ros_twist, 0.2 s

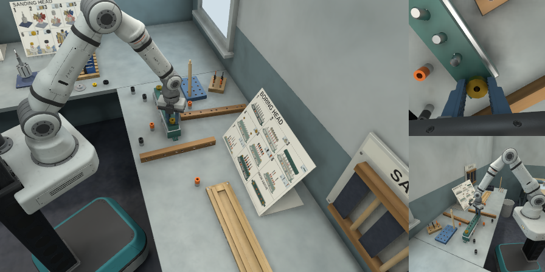R 520 -127 90, -1 0 -100, 56 -83 -1, 29. Base. Camera -95 -858 1019, 51 45 -73, 69 -72 4

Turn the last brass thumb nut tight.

twist: {linear: {x: 0.000, y: 0.000, z: 0.000}, angular: {x: 0.00, y: 0.00, z: -1.80}}
gripper: {position: 0.000}
cmd_vel: {linear: {x: 0.000, y: 0.000}, angular: {z: 0.00}}
